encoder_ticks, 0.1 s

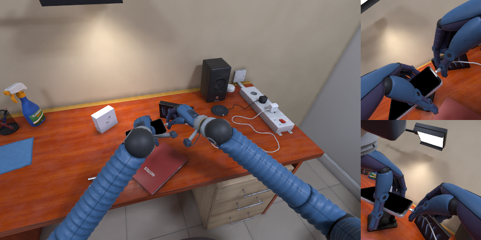R joints 15 38 -25 128 -160 40 -142, 653 -133 145, 50 46 -73, 75 18 63, 3, tips 18 26 145, 15 50 143, 7 37 66, -9 36 58. L joints 27 13 -46 122 -11 -85 61, 639 -62 110, 37 -25 -89, -93 -15 -34, 65, tips 15 -1 146, 23 -85 142, 5 -77 142, -11 -80 137. Torso joints 364. Camera 92 -25 668, 72 -20 -66, -26 -97 1
2221,2482,1764,3503,230,2507,436,3,18,26,145,15,50,143,7,37,66,-9,36,58,2361,2196,1529,3438,1920,1084,2741,65,15,-1,146,23,-85,142,5,-77,142,-11,-80,137,364

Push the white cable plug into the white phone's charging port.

2223,2481,1762,3503,232,2512,438,0,16,32,145,16,40,139,7,37,65,-9,36,59,2361,2196,1528,3438,1920,1082,2740,50,16,-26,148,21,-59,138,6,-74,142,-10,-75,136,364
